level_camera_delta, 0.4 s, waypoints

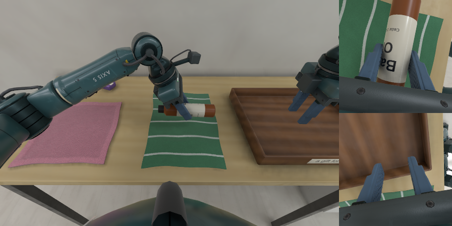R 349 297 299, -1 100 -1, -3 -1 -100, 38. L 51 323 338, 49 87 -3, -3 -1 -100, 38. Base. Head 0 45. Camera 445, 0 70 71, 100 0 0

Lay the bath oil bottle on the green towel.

R500499499500500500500 L500499499500500500493 B463502499 E501500
